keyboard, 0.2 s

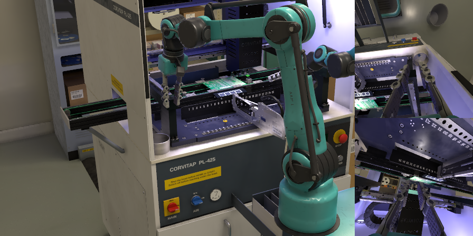R 346 656 1881, -54 49 68, -79 0 -62, 22. L -48 615 1579, -8 98 15, -87 0 -49, 26. Camera 1692, -2 40 92, 100 5 0

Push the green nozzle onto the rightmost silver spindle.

esc
